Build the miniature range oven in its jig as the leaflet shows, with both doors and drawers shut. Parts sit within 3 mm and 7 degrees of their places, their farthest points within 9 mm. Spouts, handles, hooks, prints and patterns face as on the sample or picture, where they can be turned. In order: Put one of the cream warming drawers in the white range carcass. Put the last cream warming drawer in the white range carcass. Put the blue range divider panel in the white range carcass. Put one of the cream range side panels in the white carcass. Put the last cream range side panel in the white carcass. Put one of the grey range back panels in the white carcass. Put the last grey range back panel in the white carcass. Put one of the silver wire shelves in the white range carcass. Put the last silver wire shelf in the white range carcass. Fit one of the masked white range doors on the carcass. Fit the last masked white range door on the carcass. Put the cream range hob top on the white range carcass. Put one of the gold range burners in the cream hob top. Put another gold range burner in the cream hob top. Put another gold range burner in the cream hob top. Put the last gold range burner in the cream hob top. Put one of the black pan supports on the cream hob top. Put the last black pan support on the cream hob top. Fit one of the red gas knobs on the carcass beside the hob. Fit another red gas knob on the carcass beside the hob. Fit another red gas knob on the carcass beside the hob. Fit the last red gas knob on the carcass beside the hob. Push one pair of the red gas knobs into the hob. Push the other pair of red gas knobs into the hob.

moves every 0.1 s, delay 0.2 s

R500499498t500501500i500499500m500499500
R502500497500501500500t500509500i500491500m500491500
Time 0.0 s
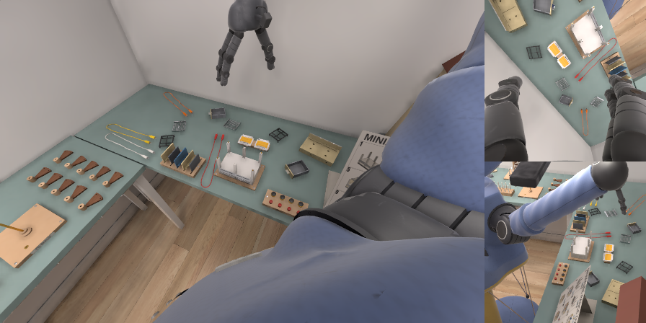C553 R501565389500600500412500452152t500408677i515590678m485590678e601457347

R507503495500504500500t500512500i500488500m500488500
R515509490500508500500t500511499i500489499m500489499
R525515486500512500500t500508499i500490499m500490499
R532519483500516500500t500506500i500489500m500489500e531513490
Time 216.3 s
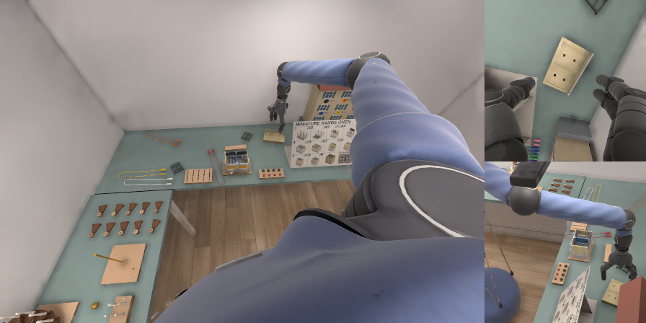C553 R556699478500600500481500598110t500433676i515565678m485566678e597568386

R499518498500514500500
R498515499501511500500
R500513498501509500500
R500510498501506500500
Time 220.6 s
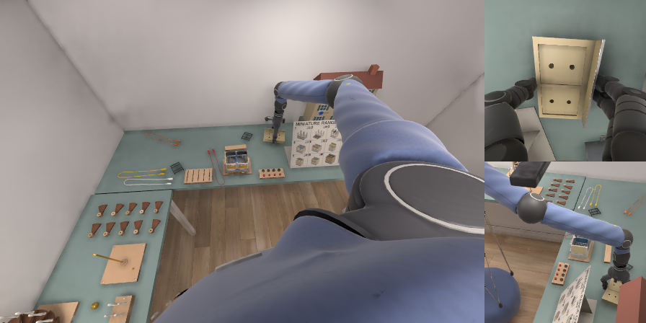C553 R556724478499600499518501598093t500440677i515556678m485556678e588585386

R476473477500498500500e512486499
R470470471500497500500e513484498
R466471467499497500500e510488498
R464472466499497501500e507491499
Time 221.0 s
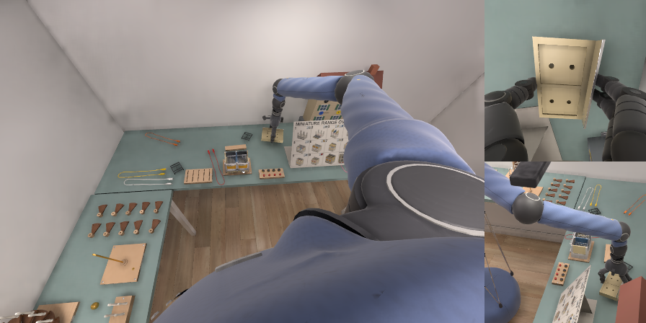C553 R548714471499600500515500599093t500440677i515556678m485556678e597577384

R464476465499496500500e503493500
R464477465499496500500e500493501
R462477464499496500500e499495501
R463478464499497501500e496496503
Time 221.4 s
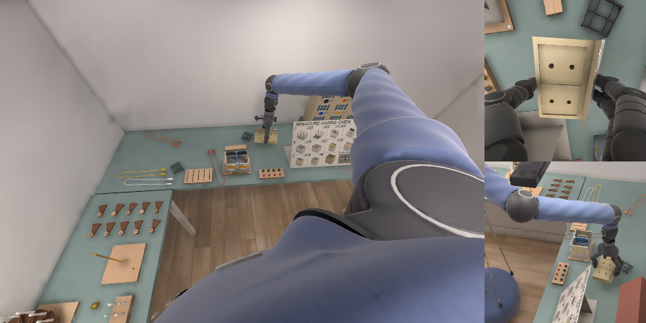C553 R533704457499600500510500600093t500440677i515555678m485556678e601573384

R463480463499497500500e493496504
R462481463499496500500
R461483463499496500500
R461486462499496500500
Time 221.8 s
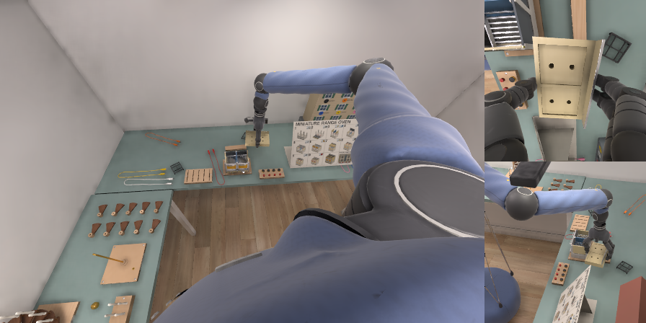C553 R517695442499600500505500600093t500440677i515555678m485556678e600570385

R462489463499496500500e482502507
R464493465499497501500e481503507
R466498468499497501500e482505506
R473505473e483507505
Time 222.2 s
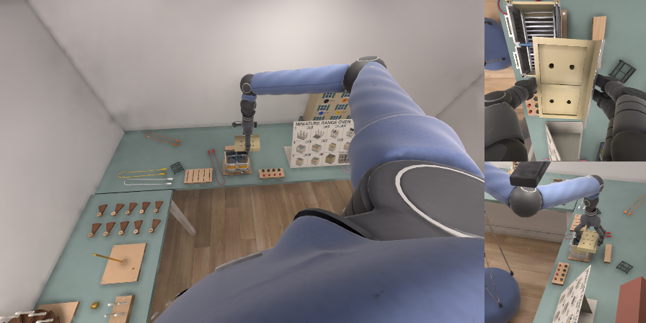C553 R500690426499600500499500600093t500440677i515555678m485556678e594571387

R481510480499498500500
R488511487
R493511491
R496507495
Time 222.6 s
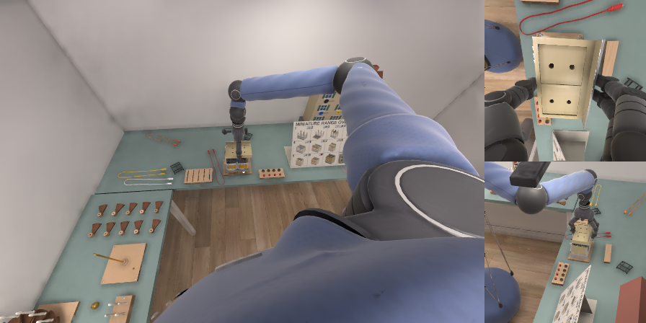C553 R490693417499600499496501600093t500440677i515555678m485556678e589573389

R497504496
R498501497
hold
hold
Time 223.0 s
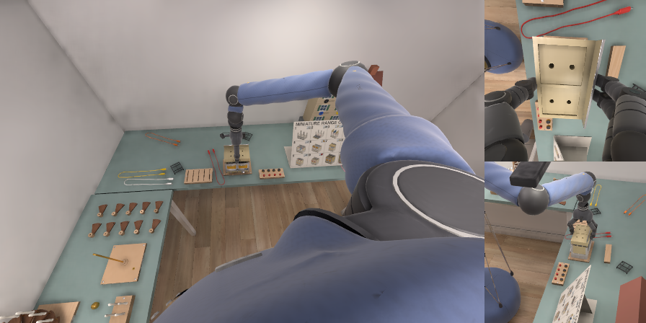C553 R488697415499600499495501600093t500440677i515555678m485556678e587575389

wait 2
R500501498500499500500
R500504498501499499500
R500505498501499499500
R500504499
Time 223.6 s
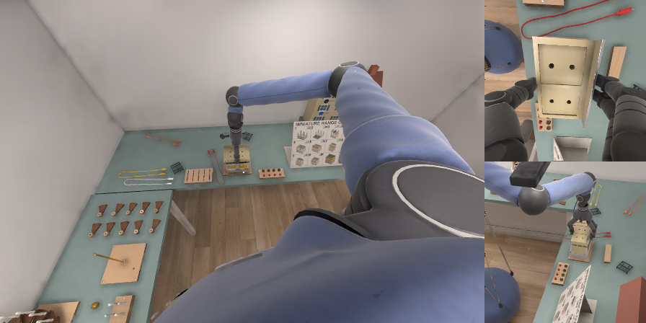C553 R488698415499600499495501600093t500440677i515555678m485556678e587576389

R500503499
R500502499
hold
R500500499
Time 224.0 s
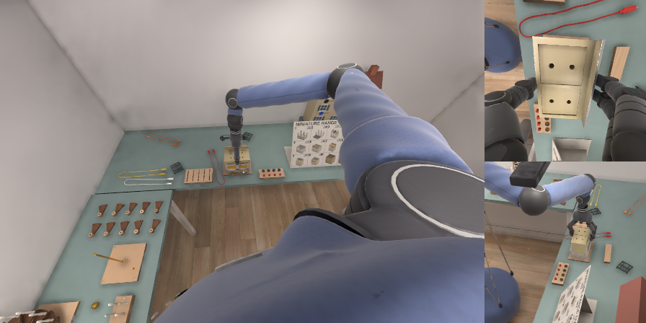C553 R488701414500600499494501600093t500440677i515556678m485556678e586577389

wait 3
R500499499t500507500i500495500m500495500
R500498499t500499500i500499500m500499500
Rt500498500i500502500m500502500
Rt500498500i500503500m500503500
Rt500497500i500504500m500504500
Rt500495500i500506500m500506500
Rt500497500
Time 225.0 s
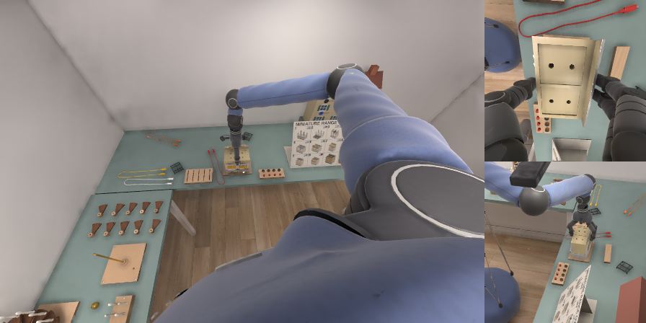C553 R488701415500600499494501600099t500437676i515558678m485559678e586577389

R499497498t500499500
R499493498t500501500
R499489499
R500482499
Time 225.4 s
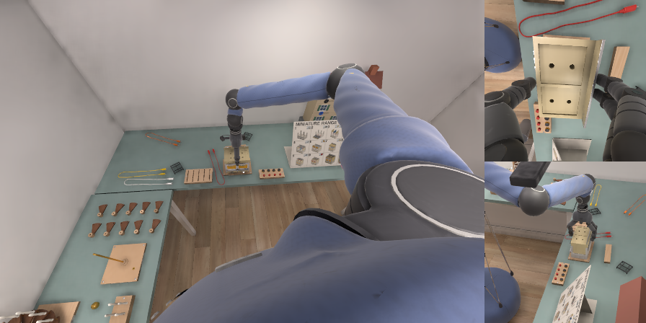C553 R488700414500600499494501600106t500434676i515563678m485563678e586577389

R500477498
R499480498
R499486499e501493501
R499492499e500495501
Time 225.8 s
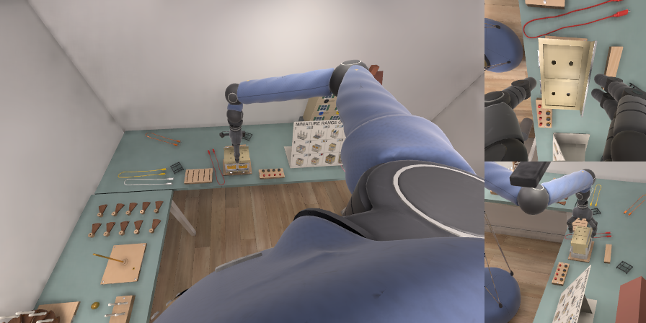C553 R488692415500600500494500600106t500435676i515563678m485563678e587574389

hold
hold
hold
R501493498t500509500i500492500m500492500
R504486497500499500500t500513500i500488500m500488500
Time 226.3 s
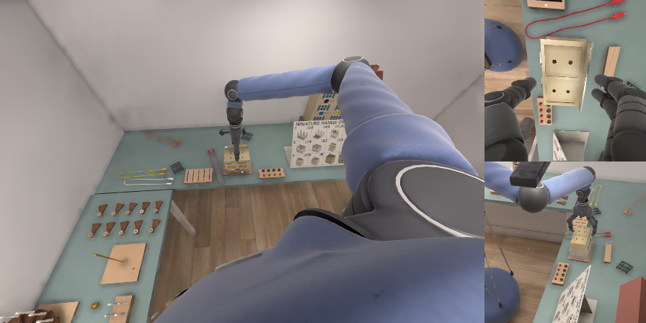C553 R488690415500600499494501600106t500435676i515563678m485563678e587572390

R509480495500496500500i500488500m500488500e510483499
R515479494500494500500t500506500i500488497m500488497e515476498
R521483492500493500500t500503500i500488491m500488491e520481495
R525490491500492500500t500504500i500488487m500488487
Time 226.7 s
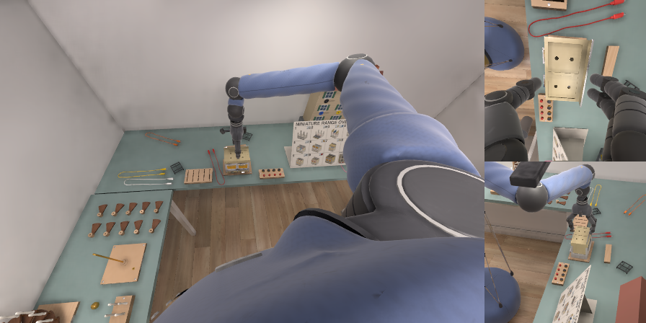C553 R491685413500600500490500599082t500447676i515551678m485551678e592565389

R527495491500491500500t500510492i500488485m500488485
R527500491499491499500t500512487i500489490m500489490
R526504491499491499500t500513484i500490495m500489495
R526508491500492500500t500511489i500490499m500490499
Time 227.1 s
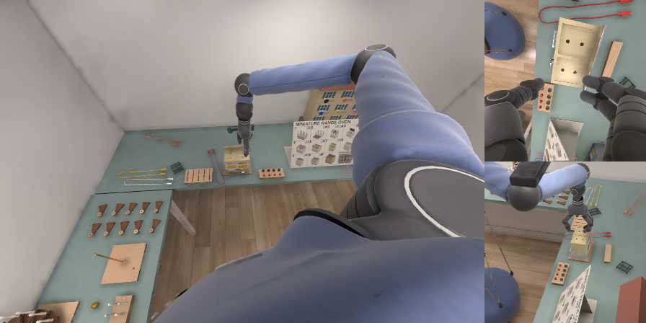C553 R502681410499600500478500597057t500455672i515534663m485534662e602562385

R525511491500492500500i500489500m500489500
R523513491500492500500t500505498i500495500m500495500
R521515492500493500500t500504500i500495500m500495500
R519518493500493500500t500504500e514502492
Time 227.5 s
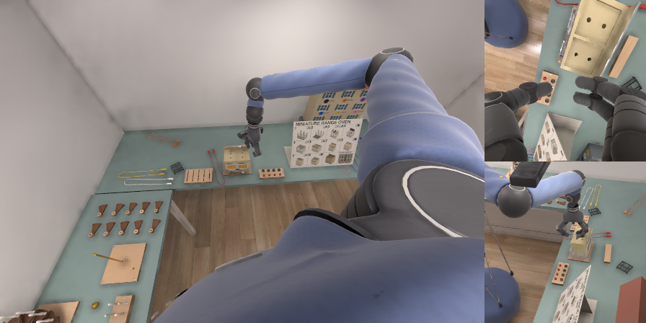C553 R513686407500600499465501594031t500468658i515522660m485522660e612564380

R518520493500494500500t500505500e511504493
R516521494500495500500t500507500
R514523494500495500500
R512524495501496500500t500505500e508514493
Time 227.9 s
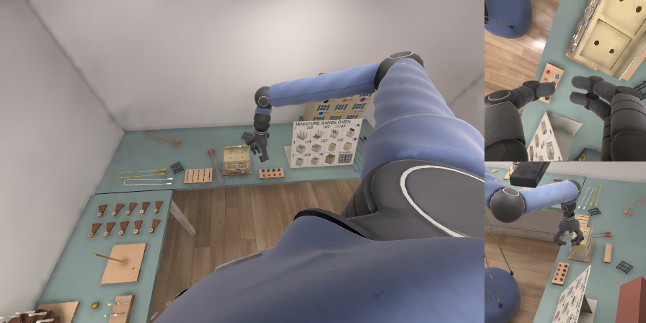C553 R521694404500600499456501590023t500474658i515519660m485519660e616566377

R511525495501497500500t500501499i500498499m500499499
R509525495500497500500t500502500i500499500m500500501
R507526497t500501499i500498499m500498499
R505526497501498500500t500501500i500501500m500501500
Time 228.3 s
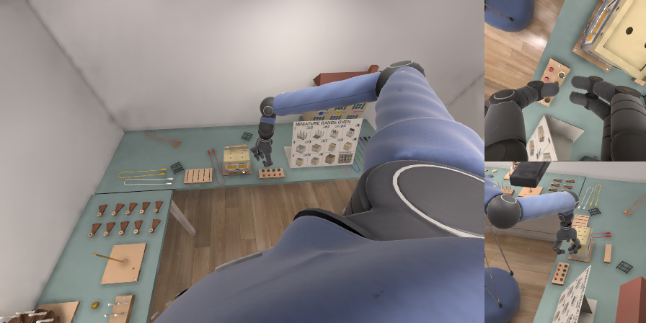C553 R526706403500600499451500587017t500479658i515518660m485518660e618571375

R504525497
R503522498t500500501
R502517498500499501500
R501512498
